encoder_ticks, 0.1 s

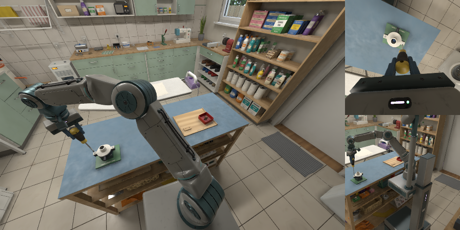R joints -28 39 39 70 -26 76 33, 455 458 261, 4 2 -100, -53 85 0, 31. Torso joints 553. Base. Head -18 44. Camera 2 126 708, 68 -22 -70, -30 -95 0
1734,2494,2492,2846,1756,2916,2425,31,553,0,0,2048,1847,2550

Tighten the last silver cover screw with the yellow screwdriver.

1778,2509,2562,2854,1727,2915,2114,22,553,0,0,2048,1848,2550
